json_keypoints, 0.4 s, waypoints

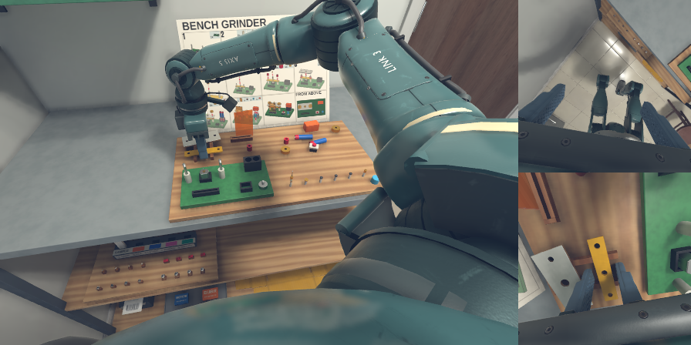R 552 -249 37, 0 0 -100, -89 46 0, 33. L 376 179 340, 0 0 -100, 0 -100 0, 110. Base. Head -40 46. Camera 91 -52 442, 53 -45 -72, -65 -76 0
{"right": {"points": [551.7, -248.8, 157.4, 575.3, -260.8, 37.4, 528.7, -236.4, 37.4]}, "left": {"points": [375.6, 179.2, 459.8, 375.7, 114.0, 339.9, 375.8, 244.0, 339.6]}, "base": [0.0, 0.0, 0.000], "head": [-0.702, 0.800]}

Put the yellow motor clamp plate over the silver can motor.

{"right": {"points": [551.8, -248.1, 157.5, 567.2, -256.5, 37.5, 536.7, -240.3, 37.5]}, "left": {"points": [375.8, 179.4, 460.3, 375.8, 114.2, 340.4, 375.9, 244.2, 340.2]}, "base": [-0.1, 0.0, 0.000]}
